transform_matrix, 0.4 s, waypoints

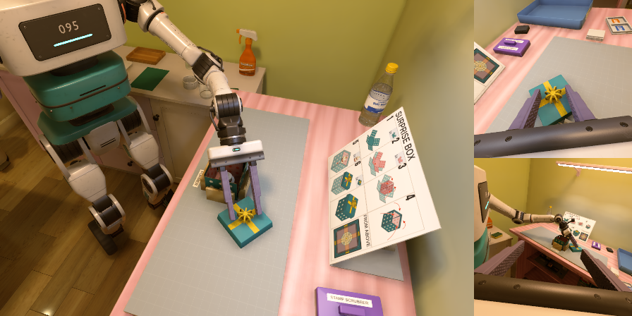R 281 -252 278, 49 84 -22, 87 -49 8, 128. L 725 71 52, 64 -38 -67, -50 -86 0, 55. Base. Camera 968 -212 637, -48 49 -73, 70 71 2
right matrix: 0.037 0.869 0.493 0.281 0.229 -0.487 0.843 -0.252 0.973 0.081 -0.217 0.278; gripper: 0.128
left matrix: 0.580 -0.504 0.640 0.725 -0.336 -0.864 -0.375 0.071 0.742 0.003 -0.670 0.052; gripper: 0.055
base: 0.000 0.000 0.000

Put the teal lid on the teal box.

right matrix: 0.038 0.869 0.493 0.281 0.228 -0.487 0.843 -0.252 0.973 0.081 -0.217 0.278
left matrix: 0.579 -0.503 0.641 0.725 -0.338 -0.864 -0.374 0.071 0.742 0.000 -0.670 0.047; gripper: 0.035
